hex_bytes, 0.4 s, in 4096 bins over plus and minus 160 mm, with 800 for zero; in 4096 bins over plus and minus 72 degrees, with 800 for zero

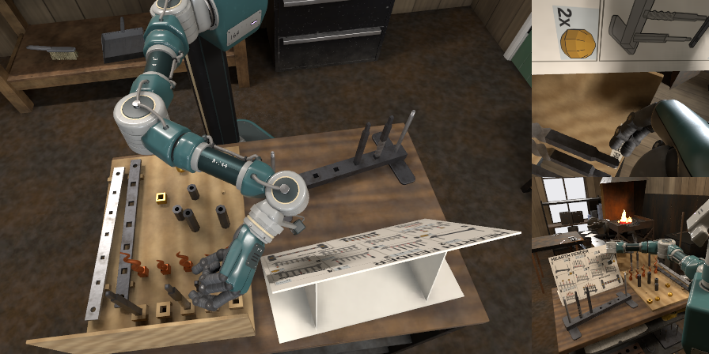R -141 626 174, -91 41 -10, 11 0 -99, 29, tips 15 25 124, 24 69 126, 6 69 125, -10 40 66, -21 39 59. Base. Camera 823, -3 85 53, 100 4 0

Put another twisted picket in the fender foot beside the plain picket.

8F280286C800800800B21800800800800800800800800800800800800800800800800800800
